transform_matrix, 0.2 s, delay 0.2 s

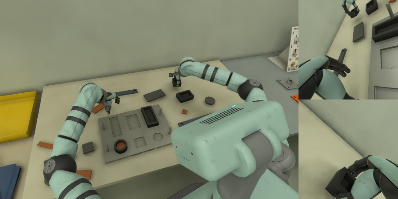R 694 -322 912, 0 0 -100, 91 -41 0, 41, tips 13 13 104, 18 66 105, 3 67 105. L 659 83 924, -1 0 -100, -59 81 0, 64, tips 12 -1 104, 18 -77 105, 3 -78 105. Base. Camera 76 205 1583, 60 -34 -72, -46 -89 3
right matrix: 0.411 0.911 -0.003 0.694 0.911 -0.411 0.000 -0.322 -0.001 -0.002 -1.000 0.912; gripper: 0.041; thumb: 0.013 0.013 0.104; index: 0.018 0.066 0.105; middle: 0.003 0.067 0.105
left matrix: -0.811 -0.585 -0.007 0.659 -0.585 0.811 -0.004 0.083 0.008 0.001 -1.000 0.924; gripper: 0.064; thumb: 0.012 -0.001 0.104; index: 0.018 -0.077 0.105; middle: 0.003 -0.078 0.105
base: 0.000 0.000 0.000

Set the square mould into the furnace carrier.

right matrix: 0.350 0.937 -0.004 0.640 0.937 -0.350 0.000 -0.243 -0.002 -0.003 -1.000 0.963; gripper: 0.026; thumb: 0.014 0.033 0.100; index: 0.018 0.052 0.102; middle: 0.003 0.060 0.104
left matrix: -0.398 -0.917 -0.003 0.729 -0.917 0.398 0.002 0.185 0.000 0.004 -1.000 0.923; gripper: 0.065; index: 0.018 -0.078 0.105
